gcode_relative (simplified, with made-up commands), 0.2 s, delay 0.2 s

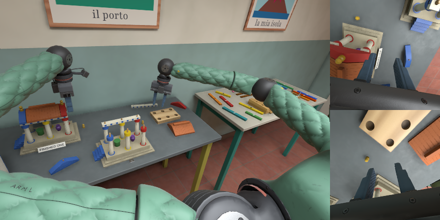R 809 207 133, -11 14 -98, -36 -93 -9, 39. L 676 626 211, 0 0 -100, -96 -29 0, 36. Camera -58 411 651, 82 -23 -53, -21 -97 9

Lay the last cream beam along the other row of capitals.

T1 G91 G1 X29.6 Y0.3 Z-11.9 A0.1 B1.1 C-8.2 S38.7
T2 G91 G1 X0.1 Y-0.1 Z0.0
